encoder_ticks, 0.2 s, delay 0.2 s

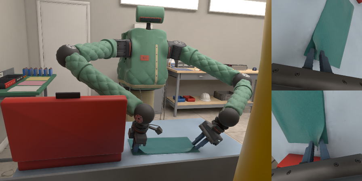R joints 88 38 -113 87 -78 83 136, 778 -242 27, -36 -7 -93, 93 -2 -36, 16. L joints 67 35 -84 83 110 -70 -38, 799 64 27, -30 -54 -79, -90 -10 41, 16. Torso joints 757. Base. Camera 1623 -450 504, -95 23 -22, 22 97 4
3046,2480,766,3036,1165,2993,3596,16,2814,2446,1093,2997,3296,1247,1617,16,757,0,0,2048

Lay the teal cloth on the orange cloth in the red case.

3071,2480,776,3043,1170,3013,3593,16,2841,2463,1091,3007,3308,1232,1612,16,756,0,0,2048
